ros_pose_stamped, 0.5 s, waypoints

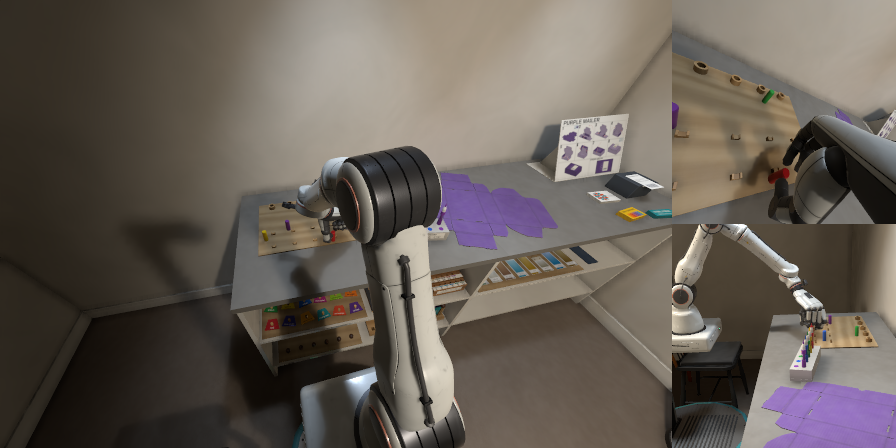R 659 -13 838, -5 -7 -100, 77 -64 0, 12, tips 24 42 154, 25 89 157, 9 62 106, -14 57 94, -30 56 85. Base. Camera 22 137 1519, 70 -17 -69, -24 -97 0
pose: {position: {x: 0.6590, y: -0.0125, z: 0.8384}, orientation: {x: 0.904, y: 0.425, z: -0.039, w: 0.018}}
gripper: {position: 0.0120}
thumb: {thumb_x: 0.0239, thumb_y: 0.0422, thumb_z: 0.1544}
index: {index_x: 0.0251, index_y: 0.0891, index_z: 0.1567}
middle: {middle_x: 0.0091, middle_y: 0.0620, middle_z: 0.1056}
ring: {ring_x: -0.0139, ring_y: 0.0569, ring_z: 0.0937}
little: {little_x: -0.0300, little_y: 0.0557, little_z: 0.0846}
base: {forward: 0.0000, left: 0.0000, turn_left: 0.000}

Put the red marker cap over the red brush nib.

pose: {position: {x: 0.6589, y: -0.0128, z: 0.8333}, orientation: {x: 0.904, y: 0.425, z: -0.038, w: 0.019}}
gripper: {position: 0.0026}
thumb: {thumb_x: 0.0249, thumb_y: 0.0485, thumb_z: 0.1545}
index: {index_x: 0.0261, index_y: 0.0800, index_z: 0.1569}
middle: {middle_x: 0.0089, middle_y: 0.0620, middle_z: 0.1053}
ring: {ring_x: -0.0141, ring_y: 0.0567, ring_z: 0.0928}
little: {little_x: -0.0302, little_y: 0.0557, little_z: 0.0848}
base: {forward: 0.0000, left: -0.0001, turn_left: 0.000}
